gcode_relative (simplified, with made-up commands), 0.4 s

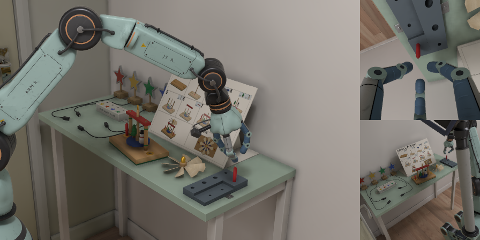R 537 -323 110, 32 -12 -94, 77 61 18, 29, tips 0 -23 146, 19 11 147, -20 12 146. Base. Camera -440 -1146 724, 63 68 -38, 74 -67 2

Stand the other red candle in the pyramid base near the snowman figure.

G91 G1 X-0.6 Y-2.4 Z-12.1 A-0.5 B0.2 C0.1 S29.5
